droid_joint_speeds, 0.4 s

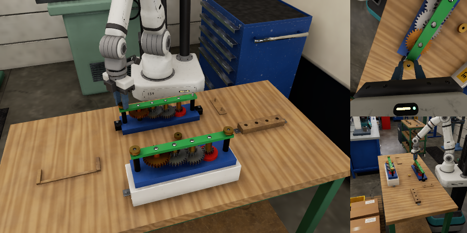R joints 24 9 130 0 42 -159, 400 -152 114, 0 0 -100, 71 71 0, 28. Torso joints 479. Base. Camera 1248 -50 724, -77 9 -63, 12 99 -1

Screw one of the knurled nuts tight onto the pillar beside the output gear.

[0.00, 0.00, 0.00, 0.00, 0.00, 1.31, 1.00, 0.000, 0.000, 0.000, 0.000]
